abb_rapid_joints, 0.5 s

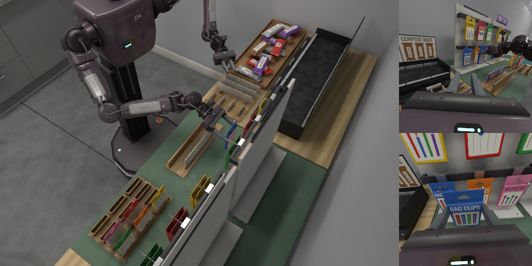R joints 34 10 -56 84 21 -48 -149, 677 36 168, 89 17 -42, 18 -98 0, 76. L joints -18 95 -51 114 59 18 -110, 434 326 179, 87 -50 -6, -50 -87 0, 26. Torso joints 757. Base. Camera 1084 -568 1153, -41 42 -81, 72 69 0
T_ROB_R: MoveAbsJ [34.4,10.1,-55.5,84.2,20.8,-48.5,-148.8], vmax, fine, tool0;
T_ROB_R: g_MoveTo 76.0;
T_ROB_L: MoveAbsJ [-18.3,94.8,-50.7,114.1,58.5,17.5,-110.4], vmax, fine, tool0;
T_ROB_L: g_MoveTo 25.7;
Set_torso [757.1];
Set_base [0.0,0.0,0.0];

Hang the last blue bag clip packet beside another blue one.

T_ROB_R: MoveAbsJ [40.9,-1.6,-60.8,68.9,24.1,-46.7,-146.7], vmax, fine, tool0;
T_ROB_R: g_MoveTo 73.3;
T_ROB_L: MoveAbsJ [-18.3,94.8,-50.7,114.3,58.5,17.4,-110.5], vmax, fine, tool0;
